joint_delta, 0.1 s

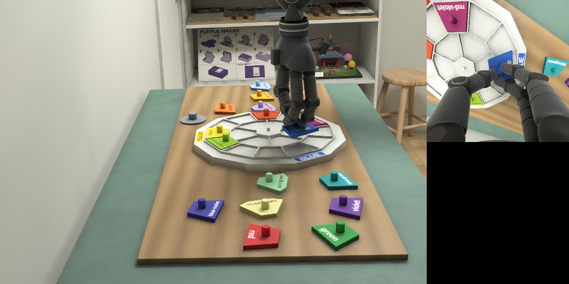R joints 123 23 -110 124 -69 21 53, 593 -21 99, 1 -1 -100, -72 70 -1, 0, tips 0 -12 175, 15 15 178, -15 2 174. Torso joints 523. Base. Camera 264 1133 510, 38 -85 -36, -92 -39 -4

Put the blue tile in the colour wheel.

R493485507498505494539501t500510496i500487495m500499499 B500500500
